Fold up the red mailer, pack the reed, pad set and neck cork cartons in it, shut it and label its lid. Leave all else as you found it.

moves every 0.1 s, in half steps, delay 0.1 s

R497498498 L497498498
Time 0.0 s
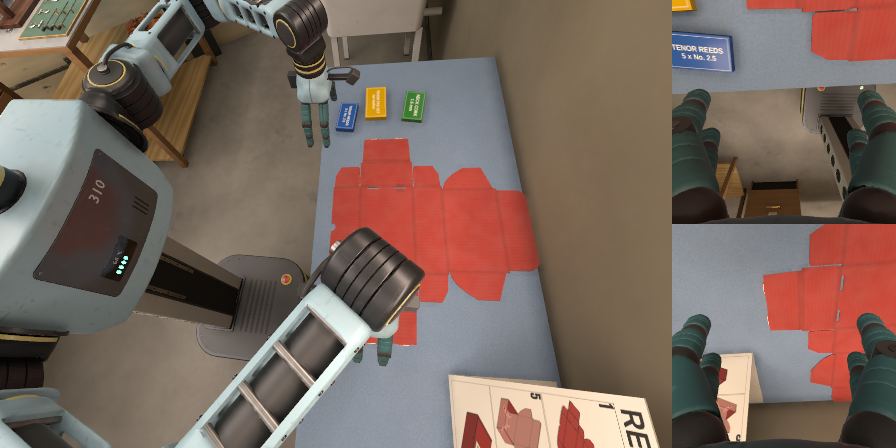C567 R495621268500600500511500599112t519434631i519566631m481566631r481434631e438577217 L470635377500600500490500401112t519566631i519434631m481434631r481566631e409591422

R497494498 L497494498
R497484498e501486503 L498482499e503484499
R498466499e501470503 L498466499e503470499
R498448499e501452503 L498448499e504454498
R497434498e502442504 L497434498e504444498
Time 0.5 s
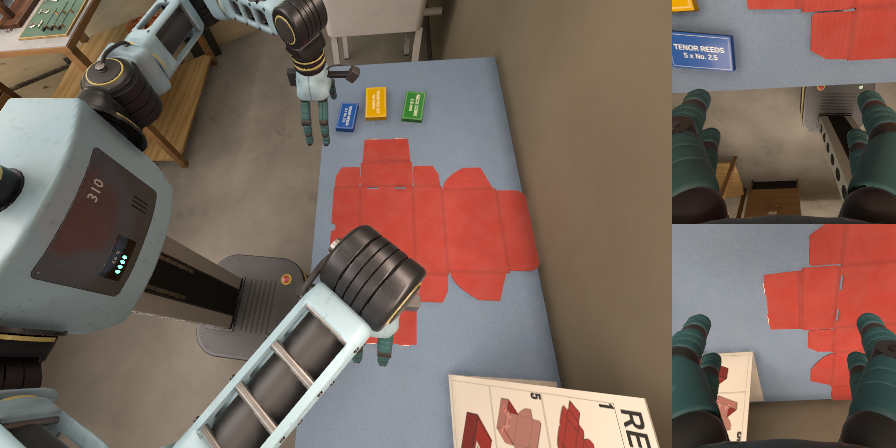C567 R495619267500600500511500599112t519434631i519566631m481566631r481434631e438575217 L470634377500600500490500401112t519566631i519434631m481434631r481566631e409589422

R497432498e501438503 L497432498e504440498
R497434498e501438503 L497434498e504440498
R497438498e501440503 L498438499e503440499
R497442498e501442503 L498440499e503442499
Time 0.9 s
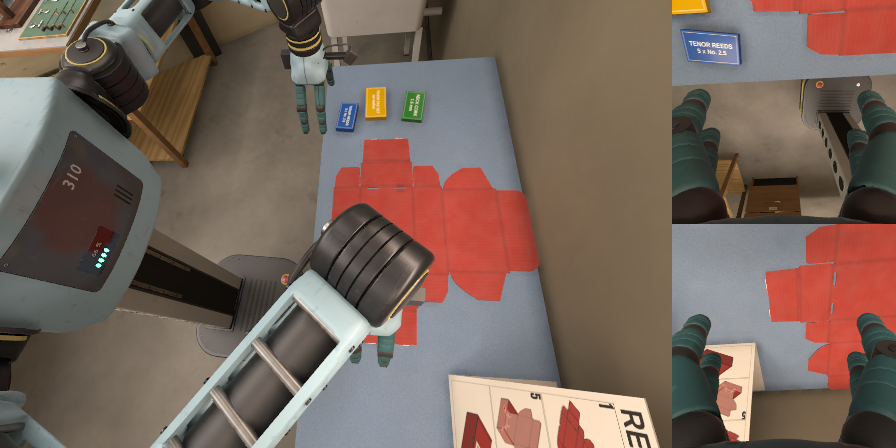C567 R495608268500600500511500599112t519434631i519566631m481566631r481434631e438565217 L470622377500600500490500401112t519566631i519434631m481434631r481566631e410580422

R497444498e501446503 L498442499e503444499
R497448498e501448503 L497446498e503448499
R497448498e501452503 L497448498e503450499
R498454499e502454501 L497454498e503454499
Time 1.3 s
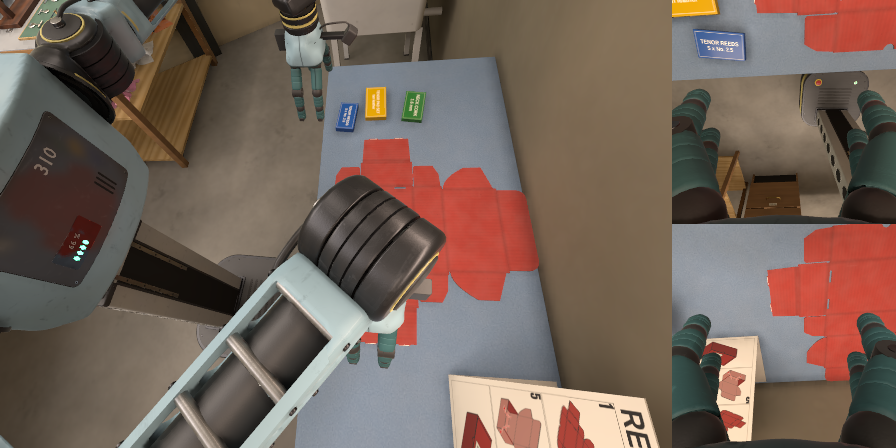C567 R495600268500600500511500599112t519434631i519566631m481566631r481434631e438556217 L470614377500600500490500401112t519566631i519434631m481434631r481566631e410570422

R498464499e503460499 L498464499e503456499
Re502472501
hold
hold
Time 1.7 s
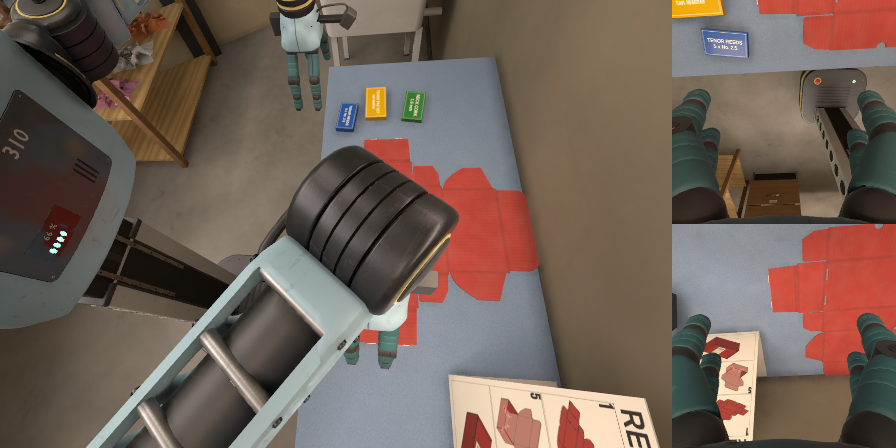C567 R495592268500600500511500599112t519434631i519566631m481566631r481434631e439549217 L470607377499600500490500401112t519566631i519434631m481434631r481566631e409563422

hold
R497498498
hold
hold
B504506504
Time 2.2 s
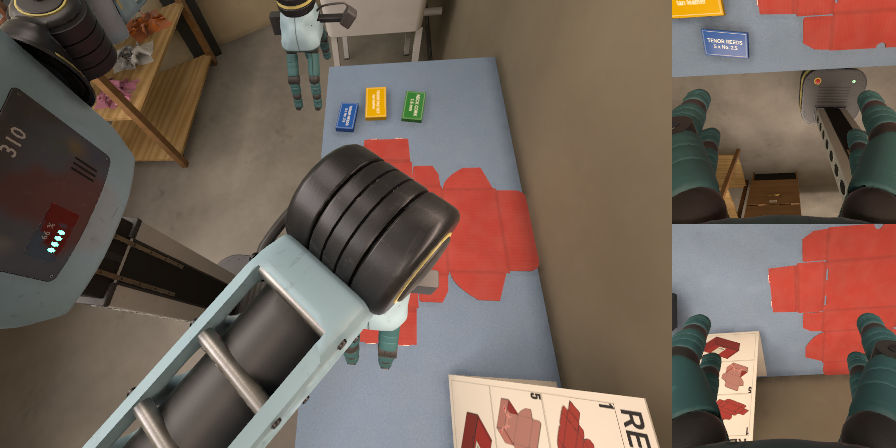C567 R495592268500600500511500599112t519434631i519566631m481566631r481434631e438548217 L470607377500600500490500401112t519566631i519434631m481434631r481566631e409563422

B513517510
B521528516
B524532518
B519527516
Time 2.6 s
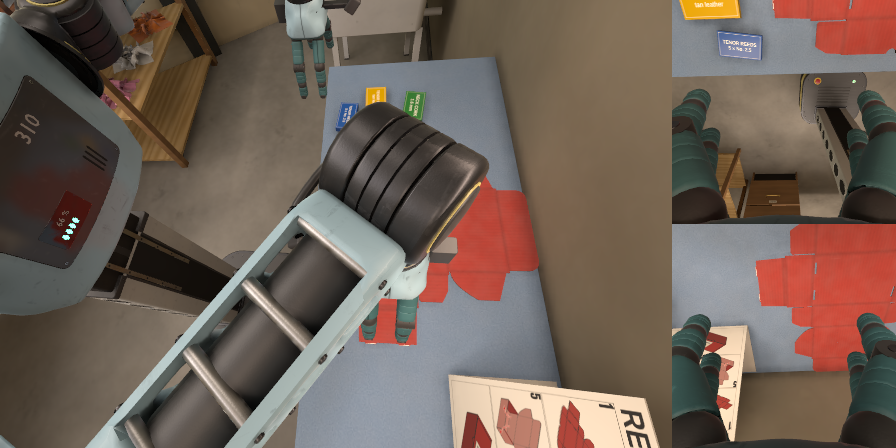C567 R502592277500600500508500600112t519434631i519566631m481566631r481434631e446548224 L473606386500600500493500400112t519566631i519434631m481434631r481566631e412563429

B510514509
hold
hold
hold
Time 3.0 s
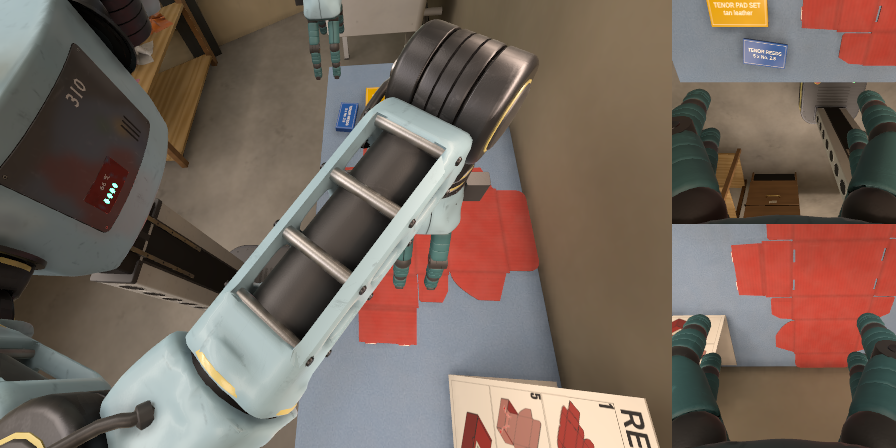C567 R508592288500600499505501600112t519434631i519566631m481566631r481434631e454548232 L477607396499600500495500400112t519566631i519434631m481434631r481566631e413563437

hold
hold
hold
hold
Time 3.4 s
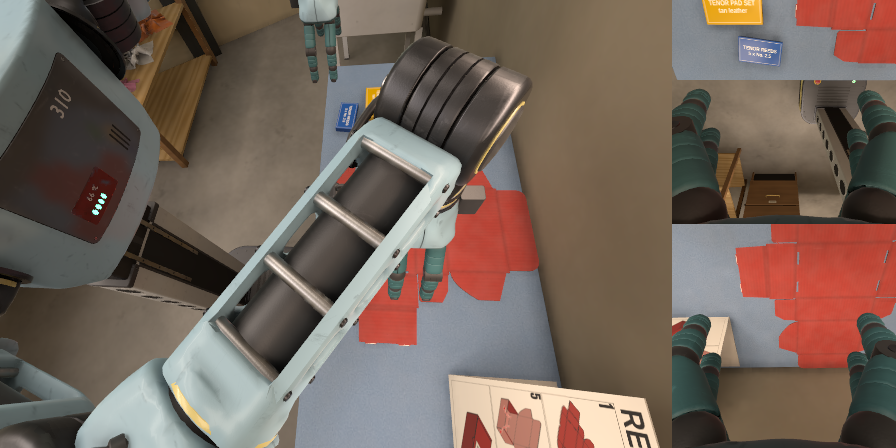C567 R507592286500600500505500600112t519434631i519566631m481566631r481434631e453548233 L476607394499600500495500400112t519566631i519434631m481434631r481566631e414563436

hold
L492494490
hold
hold
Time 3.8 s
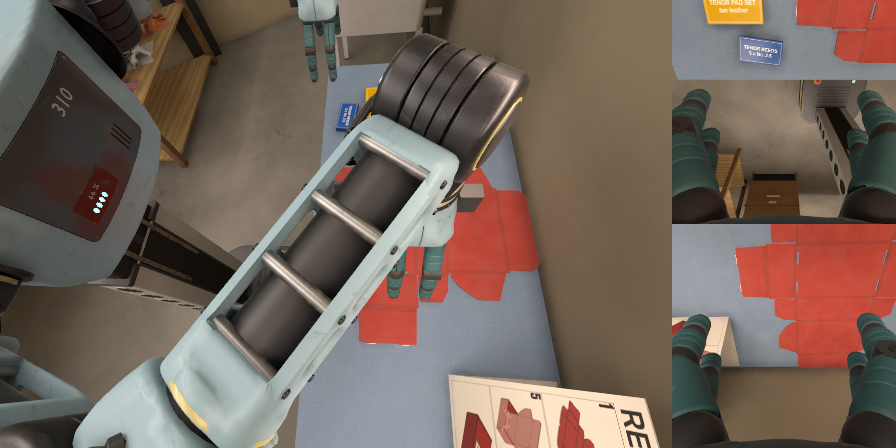C567 R507592286500600500505500600112t519434631i519566631m481566631r481434631e453548233 L476607394500600500495500400112t519566631i519434631m481434631r481566631e413563437

hold
hold
hold
hold
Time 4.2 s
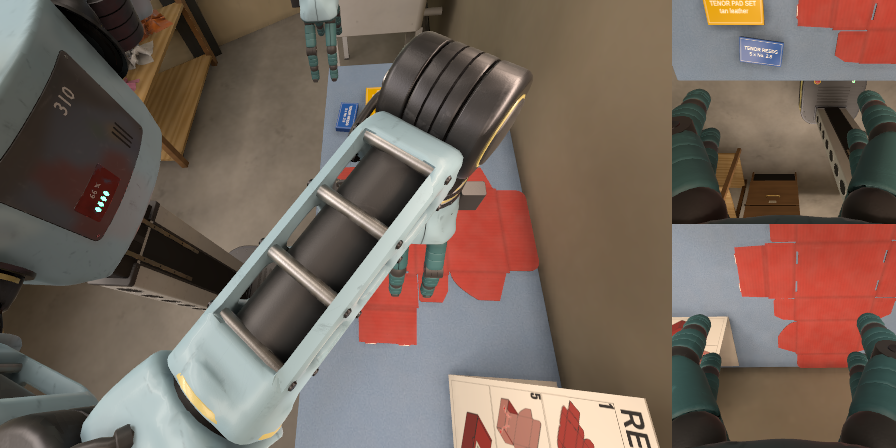C567 R507592287500600500505500600112t519434631i519566631m481566631r481434631e453548233 L476607394499600500495500400112t519566631i519434631m481434631r481566631e413563436

hold
hold
hold
hold
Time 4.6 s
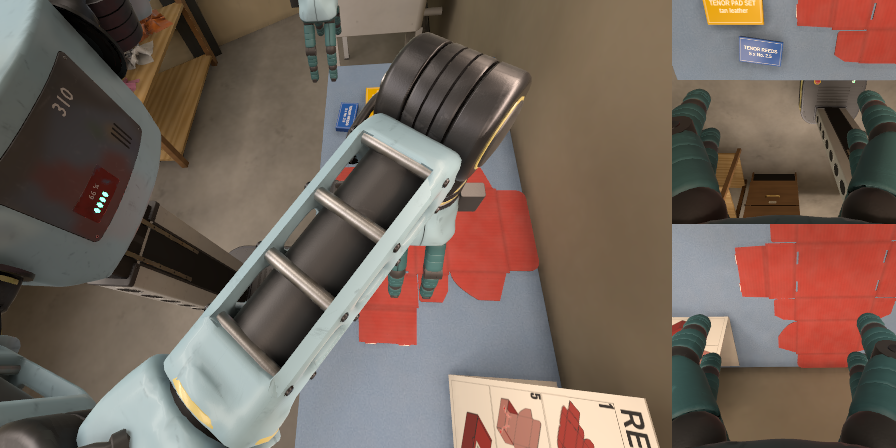C567 R507592287500600500505500600112t519434631i519566631m481566631r481434631e453548233 L476607394500600500495500400112t519566631i519434631m481434631r481566631e413563436

hold
hold
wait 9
R475530497519484508500t500504500i500496500m500496500r500504500 L504510491497524501500t500495500i500505500m500505500r500495500
R452560499540470515500t500512500i500488500m500488500r500512500 L510522482494548498500t500488500i500512500m500512500r500488500
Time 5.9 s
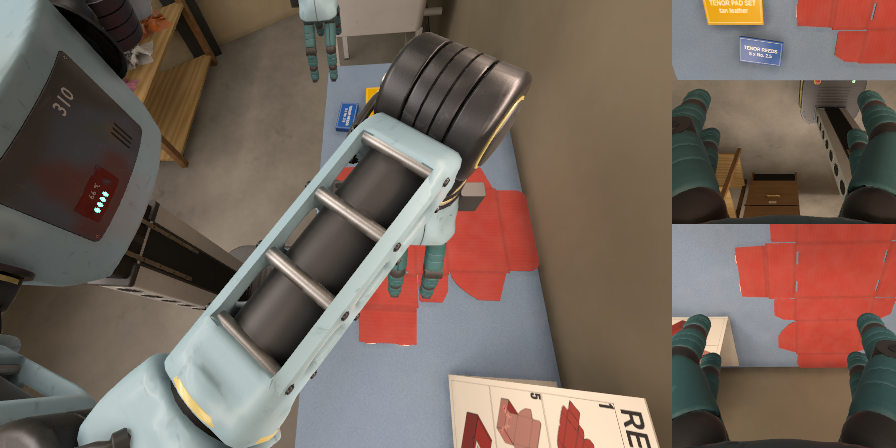C567 R507592287500600500505500600112t519434631i519566631m481566631r481434631e453548233 L476607394500600500495500400112t519566631i519434631m481434631r481566631e413563436

R430580500559460521500 L513532475491568499500t500488500i500512500m500512500r500488500
R420580503569458520500t500511500i500489500m500489500r500511500 L513534470489574498500t500489500i500511500m500511500r500489500
R412566512574462516500t500511500i500490500m500490500r500510500 L512534472488576497500t500489500i500511500m500511500r500489500
R409552520579468513500t500511497i500489499m500489499r500511499 L513536475489576495500t500489496i500511498m500511498r500489498
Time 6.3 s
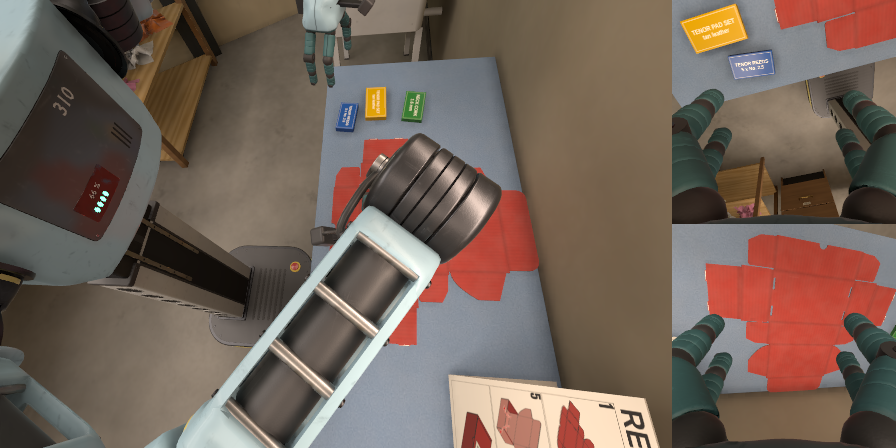C567 R499603288489596524488475596092t519446631i519554631m481554631r481446631e450558221 L478611391499600496465496406091t519553631i519446631m481446631r481554631e415564436

R410534526582478508500t500511492i500489495m500489495r500511495 L511536476487576494500t500489491i500511494m500511494r500489494
R416518527584486504500t500514485i500489489m500489489r500511489 L510538475488576492500t500485484i500512487m500512487r500488487
R428500528584496497500t500515483i500483482m500483482r500517482 L511538474488576492500t500485484i500516483m500516483r500484483
R440488527585506493500t500512486i500486484m500486484r500514484 L509540472488576489500t500488487i500514485m500514485r500486485
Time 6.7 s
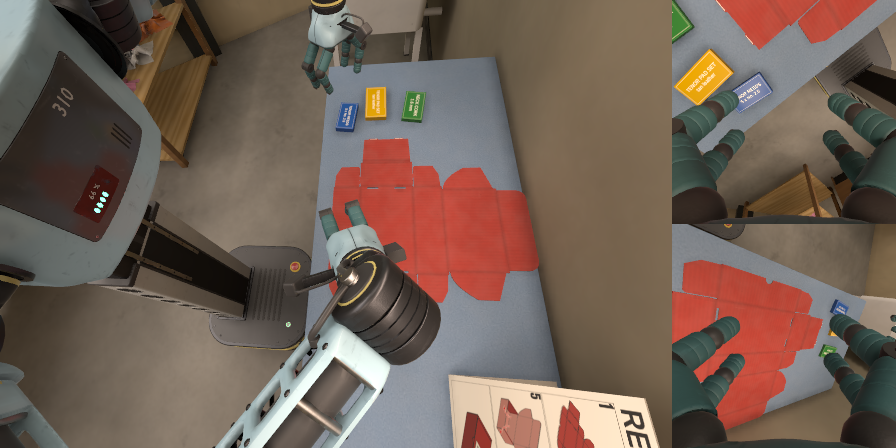C567 R484610293478577560477436573064t519461624i519542628m481542628r481458628e440573207 L481617387498599489429491430063t519538623i519459627m481459627r481541627e417566435

R461476522581520488500t500509491i500489488m500489488r500511488 L509538472488576489500t500491492i500511489m500511489r500489489
R480470515576532484500t500503497i500492492m500492492r500507492 L508540474487574487500t500497497i500507493m500507493r500493493
R505470503567546480500t500503498i500498497m500498497r500502497 L508538474487574487500t500497498i500502497m500502497r500498497
R526476491556558478500i500498498m500498498r500502498 L506540473489574485500t500499499i500502498m500502498r500498498
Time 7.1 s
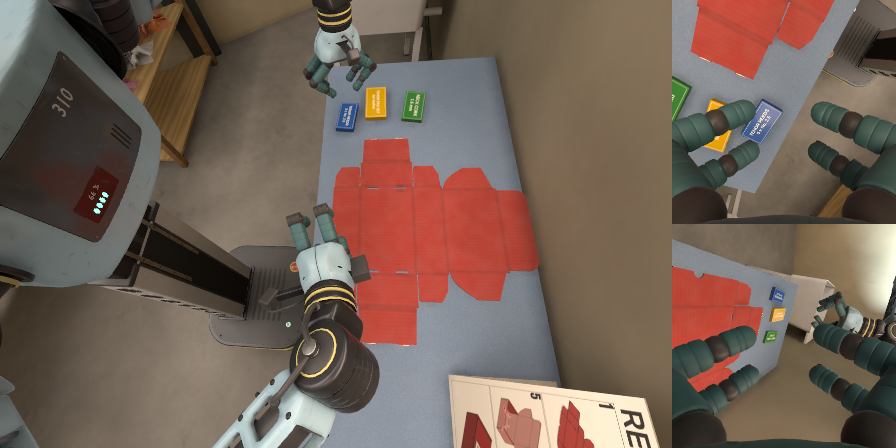C567 R477606298488544589476412540036t519474610i519527612m481527612r481473612e426582198 L482624382498599483406492467035t519525610i519474612m481474612r481526612e420569434

R547492474539570478500i500498499m500498499r500502499 L505540475489574485500i500502499m500502499r500498499
R563512458522576481500t500505497i500492496m500492496r500508496 L504542473488574482500t500495497i500508496m500508496r500492496e512512493
R571538442502580487500t500502499i500498499m500498499r500502499 L504542473488574482500t500498499i500502499m500502499r500498499e511508495
R571558435486576493500t500499501i500501500m500501500 L503540475488572482500t500501501i500499500m500499500r500501500
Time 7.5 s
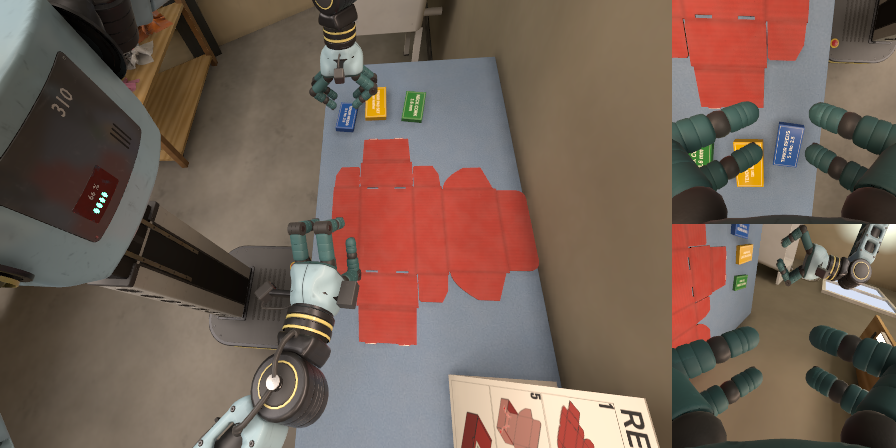C567 R484604295524519595476406525031t519477609i519524609m481524609r481476609e413586192 L484631378498597477400499508031t519523609i519477609m481477609r481523609e421571433

R557562442477562499500i500503501m500503501r500497501 L502534479490562483500t500503501i500497501m500497501r500503501
R540556452476544503500t500498501 L501526484493550485500t500502501
R527550458478532504500 L500522486493538488500
R519550458478526507500e546408507 L499520487493534488500
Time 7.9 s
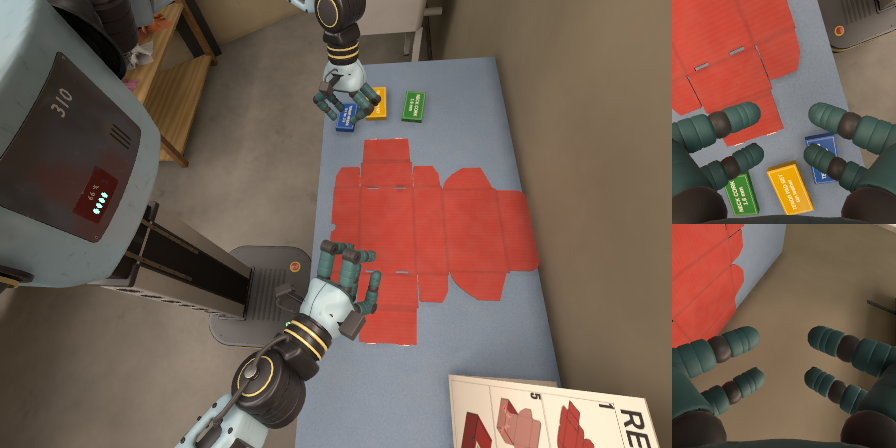C567 R495613287556527579485410541031t519476609i519524609m481524609r481477609e414577190 L484637374497596472410510543031t519524609i519477609m481477609r481523609e423573432

R514568454469524513500e552412519 L499524484492540487500e504506498
R511592449456524521500e568408535 L498530482491552482500e505512496
R501616450444518532500e585402556 L497536476490564479500
R488628450436510541500e593410573 L498542474488570475500
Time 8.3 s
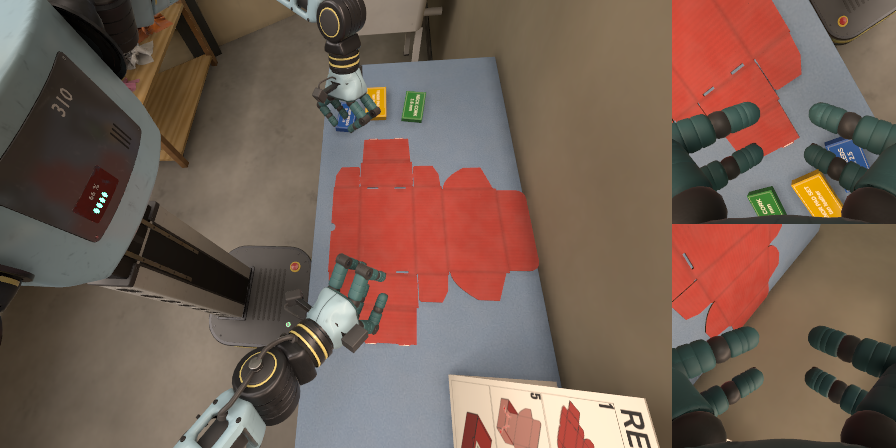C567 R498623280564540566497416554031t519476609i519524609m481524609r481476609e421563192 L484641372497595469423518562031t519524609i519476609m481476609r481524609e424574432

R473624465438496548500e586432576 L497542476488568475500
R457608485446484550500e576456574 L496540478489564473500
R445590506457474553500e570474575 L493536478491560474500
R440568524469466549500e562480572 L493534478493556476500
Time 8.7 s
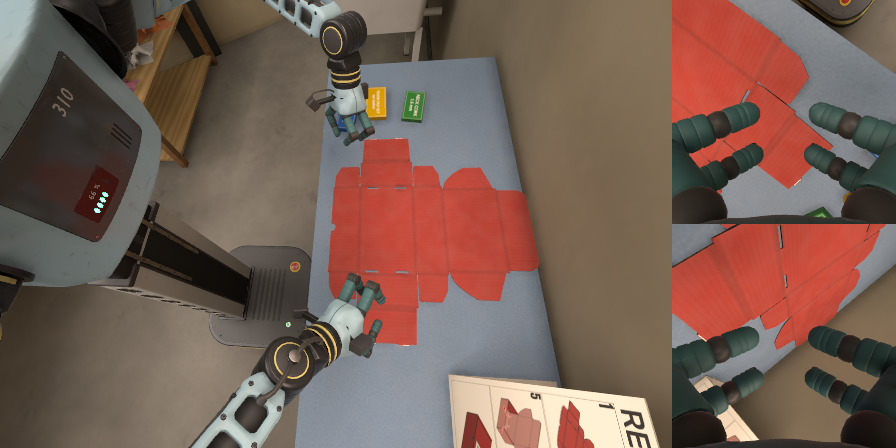C567 R496642273555569548513437576032t519476609i519524609m481524609r481476609e434552201 L484647368497593464451530582031t519524609i519476609m481476609r481524609e425577431

R441550537478462546500e552492562 L492532480491554477500
R441546547488460543500e539532542 L494542481491550477500
R445556552495460540500e527578521 L494562484492544480500
R450558548501466534500e517594507 L495566487494534484500
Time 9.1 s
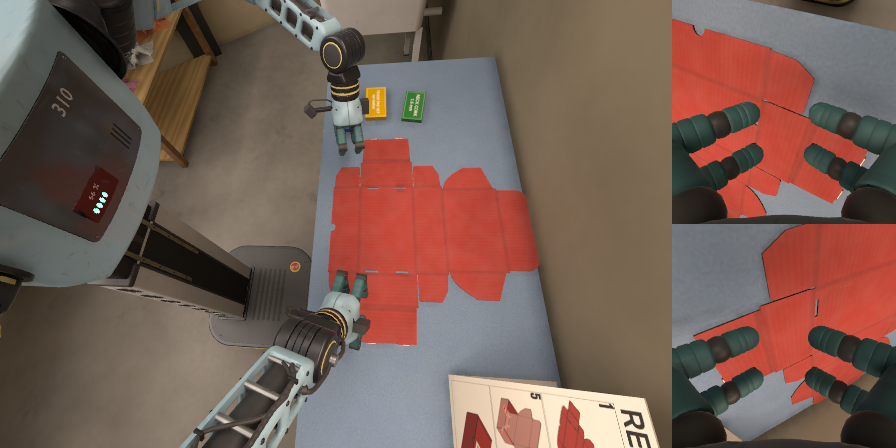C567 R487654276526588540513456589032t519476609i519524609m481524609r481476609e443551211 L484653365498592460483539591031t519524609i519476609m481476609r481524609e426580429

R466542528e508572503 L494550491
R482520512502490511500e502536501 L496524495499510494500
hold
hold
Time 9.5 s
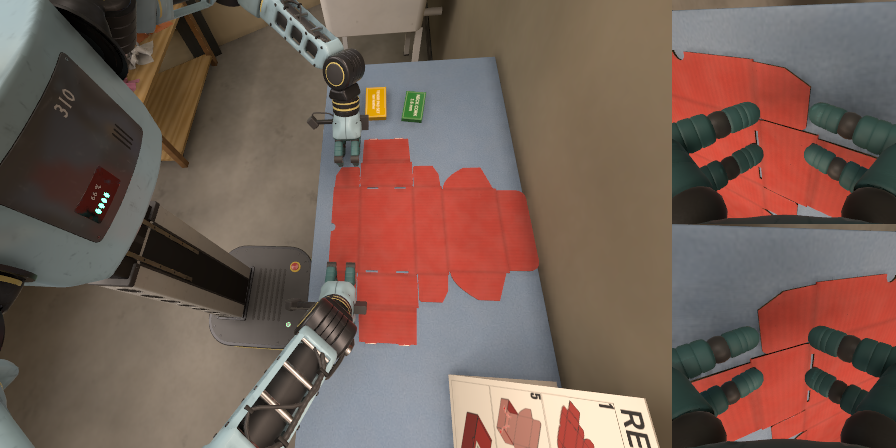C567 R480662283502591542505458591032t519476609i519524609m481524609r481476609e445563212 L483662363497591458504542590031t519524609i519476609m481476609r481524609e427583428

hold
hold
hold
R497498498
L497498498
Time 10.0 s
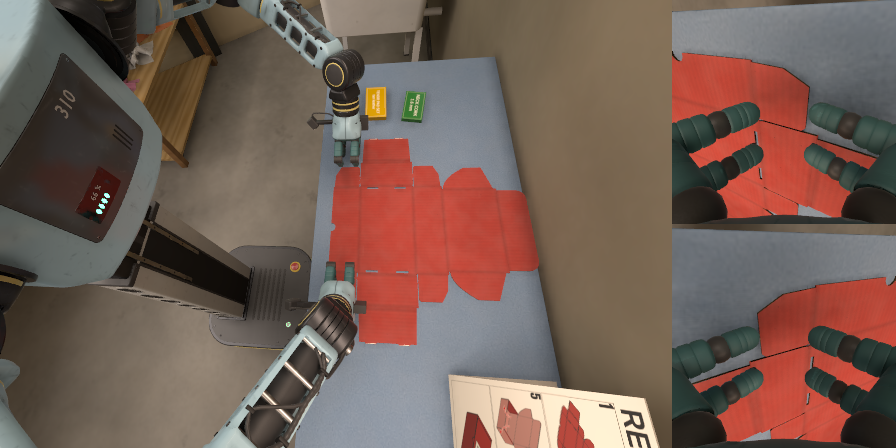C567 R479662283502591542505458591032t519476609i519524609m481524609r481476609e445563212 L483663363498591458505542590031t519524609i519476609m481476609r481524609e427584428

hold
L497498498
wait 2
R496514502e498520499 L498512496e499502497
R497528505501498498500e497536498 L497526493
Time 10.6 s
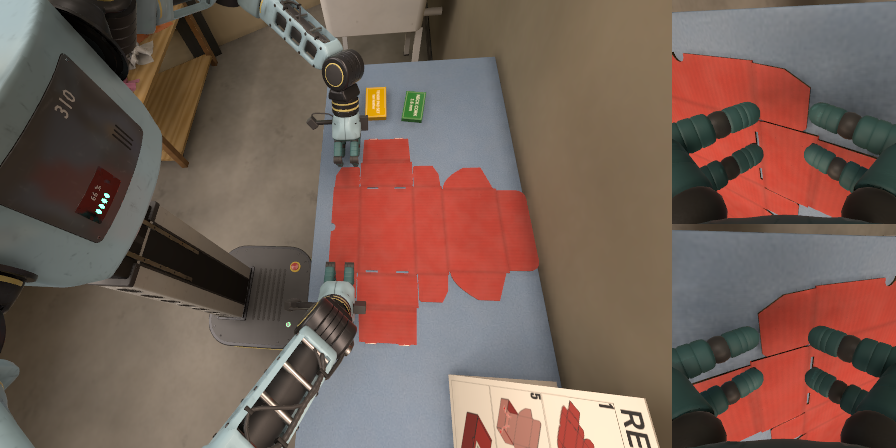C567 R479662283502591542505458591032t519476609i519524609m481524609r481476609e445563212 L483662363498591458504542590031t519524609i519476609m481476609r481524609e427584428

R497540508e496552499 L496538492
R498542506e496552502 L495540489
R498532511 L497530491501498498500
R497516512 L497516486
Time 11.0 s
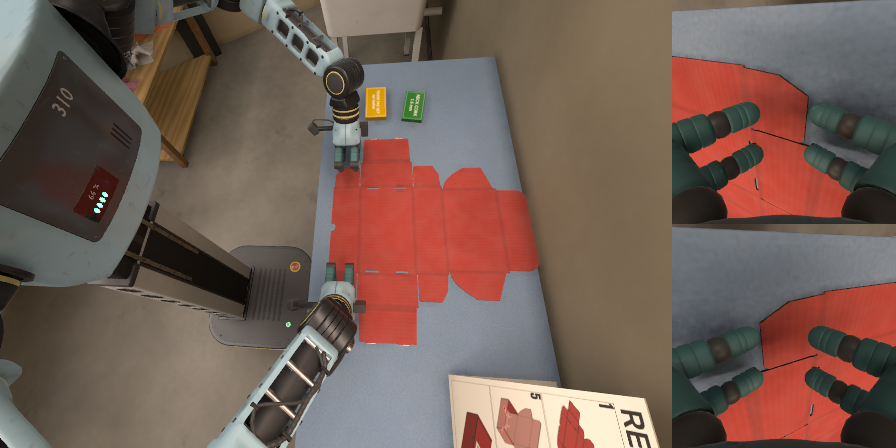C567 R479668284502591542504458591032t519476609i519524609m481524609r481476609e444570212 L483668362498591458504542590031t519524609i519476609m481476609r481524609e428586426

R497504515 L497504486
R497502515 L497500483
R499502512
R500500507 L498498492
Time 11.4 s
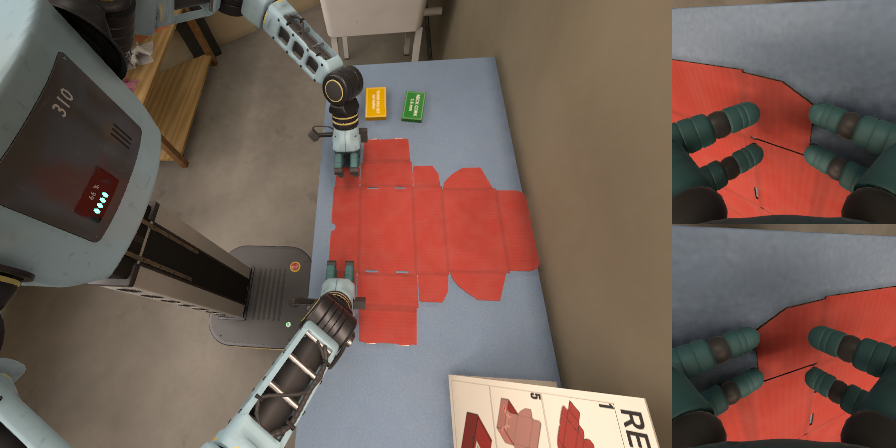C567 R479669286502591542504458591031t519476609i519524609m481524609r481476609e445572213 L483670360498591458504542591031t519524609i519476609m481476609r481524609e428587425

R499492509 L498490489
R498482511 L498480489
R499468516 L497468483
R498456521t500501500i500499500m500499500 L499456477t500498499i500502499m500502499r500497499
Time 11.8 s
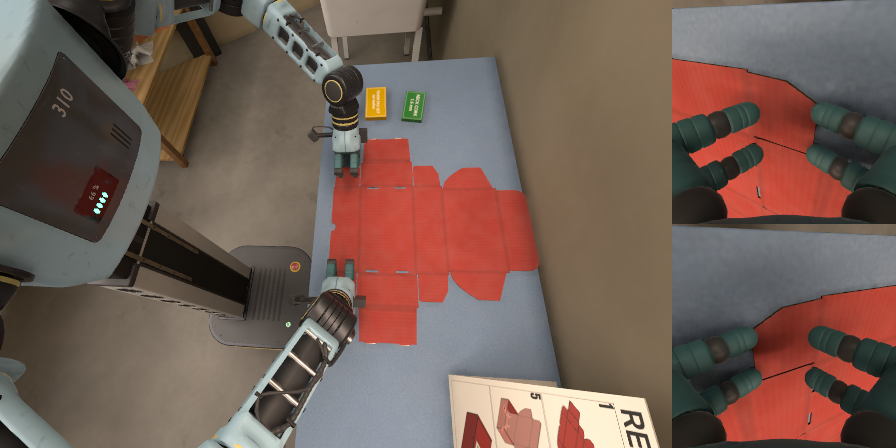C567 R479669287502591542504458591033t519475610i519524609m481524609r481474610e445571213 L482669359498591459504541591033t519526610i519476609m481476609r481526610e429587425

R500452529t500504498i500496498m500496498r500505497 L497452469t500496498i500505498m500505498r500494497
R498454538i500495498m500495498r500506497 L497454459
R499460548 L497462452
R500468556 L496470446r500496499
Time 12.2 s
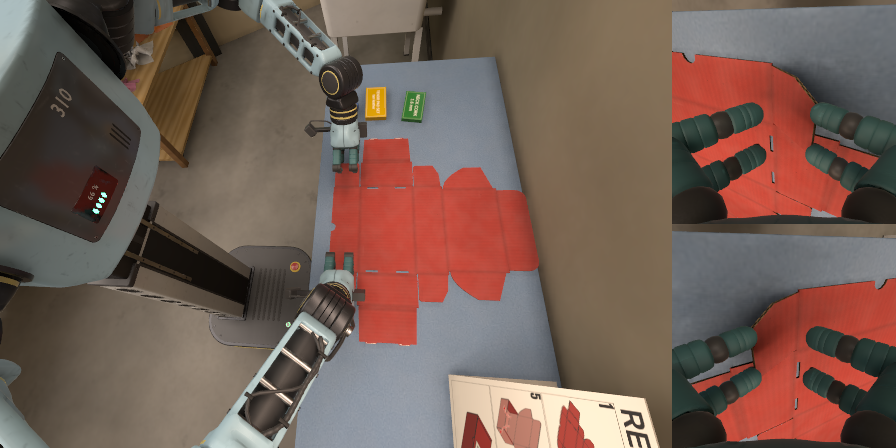C567 R479661289502591541504459591030t519475609i519521608m481521608r481475609e445567213 L482661357499591459504541591029t519524608i519480608m481480608r481524608e429584426

R500478563t500503500r500505499e524488539 L496480439t500497500r500496499
R500490570504500501500i500499499m500499499r500505499 L496490432494500501500t500498500
R502504572514500500500i500501500m500501500r500502500 L495502429486500500500t500503502i500495502m500495502r500504502
R501516569523500499500t500498501r500499501 L496514432477500501500r500504502
